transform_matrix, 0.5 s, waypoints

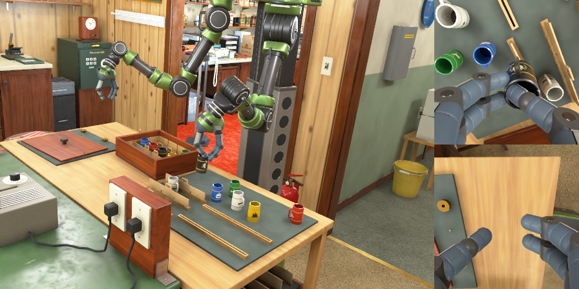R 555 -433 168, 0 0 -100, -96 -27 0, 30, tips 0 -24 146, 12 23 147, -12 23 147. L 545 434 174, 0 1 -100, 92 -38 0, 0, tips 0 6 144, 12 -6 146, -12 -5 146. Base. Camera 1301 1477 675, -57 -75 -34, -81 58 9
right matrix: 0.271 -0.962 0.001 0.555 -0.962 -0.271 -0.003 -0.433 0.003 0.000 -1.000 0.168; gripper: 0.030; thumb: 0.000 -0.024 0.146; index: 0.012 0.023 0.147; middle: -0.012 0.023 0.147
left matrix: 0.381 0.924 0.001 0.545 0.924 -0.381 0.006 0.434 0.006 -0.002 -1.000 0.174; gripper: 0.000; thumb: 0.000 0.006 0.144; index: 0.012 -0.006 0.146; middle: -0.012 -0.005 0.146
base: 0.000 0.000 0.000

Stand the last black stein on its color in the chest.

right matrix: 0.271 -0.962 0.002 0.555 -0.962 -0.271 -0.003 -0.434 0.003 -0.001 -1.000 0.168
left matrix: 0.692 0.722 -0.002 0.511 0.722 -0.692 0.000 0.226 -0.002 -0.002 -1.000 0.173; thumb: 0.000 -0.006 0.138; index: 0.012 0.005 0.141; middle: -0.012 0.005 0.142
